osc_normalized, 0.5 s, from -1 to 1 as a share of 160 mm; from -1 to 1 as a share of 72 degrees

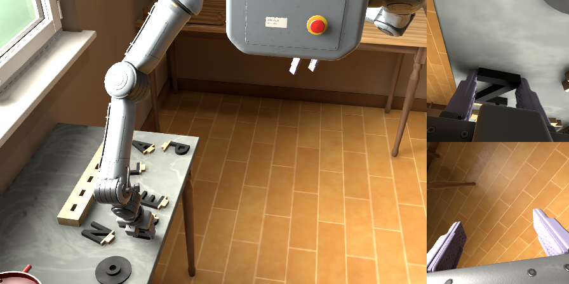R 534 -38 1028, 0 27 -96, 71 -68 -19, 94. L -208 399 817, 36 -1 -93, 3 100 0, 55. Base. Camera -1203 -28 1961, 78 16 -60, 19 -98 -1

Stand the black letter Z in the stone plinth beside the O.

[0.000, 0.000, 0.000, 0.000, 0.000, 0.000, -1.00, 0.000, 0.000, 0.053, 0.002, 0.004, -0.005, 0.04, 0.000, 0.000, 0.000]
